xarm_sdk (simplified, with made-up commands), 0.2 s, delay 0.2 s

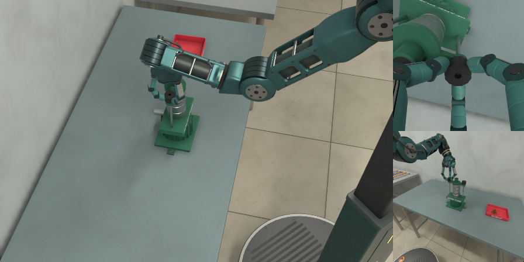R 480 272 251, 0 0 -100, -55 84 0, 25, tips 0 -21 151, 17 10 151, -18 11 151. Base. Camera -369 773 1363, 50 -35 -79, -57 -82 0
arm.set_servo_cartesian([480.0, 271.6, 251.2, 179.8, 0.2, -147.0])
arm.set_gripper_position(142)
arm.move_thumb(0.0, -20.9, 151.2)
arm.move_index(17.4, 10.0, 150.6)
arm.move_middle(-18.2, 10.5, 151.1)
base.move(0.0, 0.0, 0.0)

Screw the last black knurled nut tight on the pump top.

arm.set_servo_cartesian([479.4, 272.0, 252.2, 180.1, -0.1, -141.4])
arm.set_gripper_position(172)
arm.move_thumb(0.0, -23.5, 151.4)
arm.move_index(19.8, 11.9, 151.1)
arm.move_middle(-20.7, 12.4, 151.7)
